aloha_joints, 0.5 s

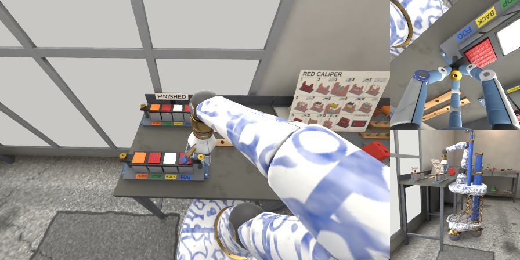R joints -13 -18 15 129 5 68 1, 274 129 973, 0 0 -100, 91 41 0, 18, tips 0 -16 146, 16 8 146, -15 9 146. Torso joints 421. Base. Head 0 50. Camera 16 151 1440, 64 0 -77, 0 -100 0
[-0.219, -0.306, 0.255, 2.255, 0.086, 1.188, 0.009, 0.13, 0.000, -0.016, 0.146, 0.016, 0.008, 0.146, -0.015, 0.009, 0.146, 0.421, 0.000, 0.000, 0.000, 0.002, 0.874]

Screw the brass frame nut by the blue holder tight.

[-0.004, -0.330, 0.417, 2.254, 0.148, 1.197, 1.011, 0.03, 0.000, 0.001, 0.137, -0.004, -0.002, 0.134, 0.004, -0.003, 0.134, 0.421, 0.000, 0.000, 0.000, 0.003, 0.874]
